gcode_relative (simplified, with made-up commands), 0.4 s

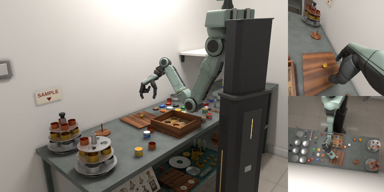R 498 237 171, -7 5 -100, 51 86 1, 39, tips 20 16 149, 20 95 150, 8 52 89, -13 48 80. Camera -949 967 657, 86 -42 -28, -44 -89 -4

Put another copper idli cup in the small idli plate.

G91 G1 X59.1 Y-80.5 Z-4.2 A-0.6 B-0.8 C-7.8 S39.1
